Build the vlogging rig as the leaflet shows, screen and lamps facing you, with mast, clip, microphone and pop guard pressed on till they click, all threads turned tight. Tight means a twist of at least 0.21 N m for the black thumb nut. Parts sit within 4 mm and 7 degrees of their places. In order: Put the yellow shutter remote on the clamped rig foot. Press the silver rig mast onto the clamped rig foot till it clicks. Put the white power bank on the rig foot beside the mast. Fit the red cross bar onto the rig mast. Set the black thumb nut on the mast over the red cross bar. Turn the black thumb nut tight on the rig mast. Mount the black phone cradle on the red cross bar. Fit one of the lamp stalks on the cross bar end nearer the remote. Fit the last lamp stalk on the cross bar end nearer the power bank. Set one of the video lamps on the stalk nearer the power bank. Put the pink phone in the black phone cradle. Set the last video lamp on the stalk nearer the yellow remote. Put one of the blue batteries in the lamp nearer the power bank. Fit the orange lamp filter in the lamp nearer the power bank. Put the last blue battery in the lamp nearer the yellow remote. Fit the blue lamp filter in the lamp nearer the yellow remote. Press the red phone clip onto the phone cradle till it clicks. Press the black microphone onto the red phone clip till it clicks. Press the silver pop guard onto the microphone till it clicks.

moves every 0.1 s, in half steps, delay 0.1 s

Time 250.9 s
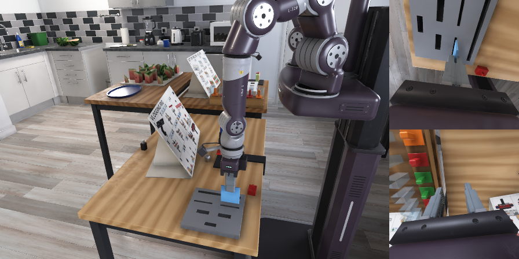C526 R563595593500600499489499401043e585478563 L526627408501600500527500596003e537504411

L535390554505502481500
L551408583506510469500
L562426599505520462500
L566442607501536470500
L564450611500550482500
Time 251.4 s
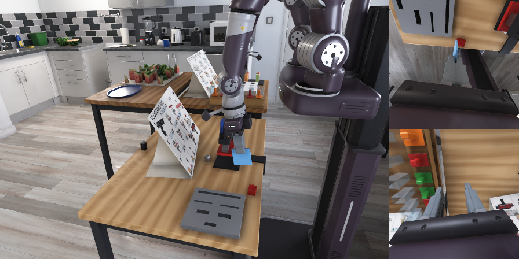C526 R563595593500600499489499401043e585478563 L537603426523597499536493593003e545482425

L562454612499556490500
L558456613498558494500
L545456616497558497500
L535458620500558500500
L521458625509558505500
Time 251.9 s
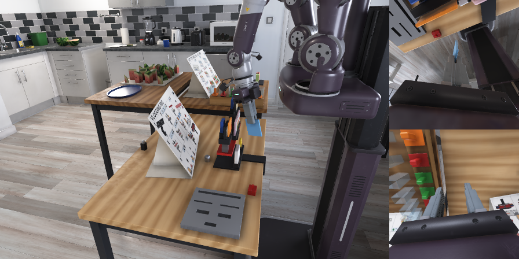C526 R563595594500600499489499401043e585478563 L551591456522596482577494564003e558473448

L510458630519558510500
L498458635530556517500
L489460637536554522500
L486460637528556515500
L489464634514556507500
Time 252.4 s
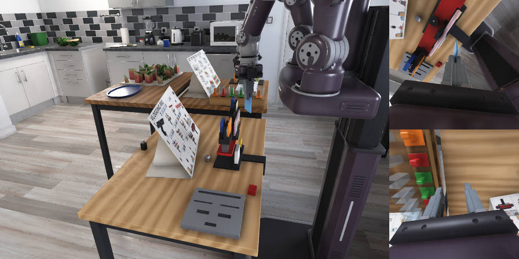C526 R563595593500600499489499401043e585478563 L552580491501600495599500516003e572468457

L490480631506554501500
L488502622503550500500
L491538589503536500500
L497564552503520500500
L501564523
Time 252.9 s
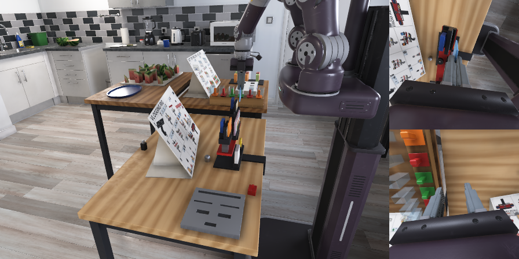C526 R563595594500600499489499401043e585478563 L550582520499600497597500476003e570475473

L502546506
L502524499
hold
hold
hold
hold
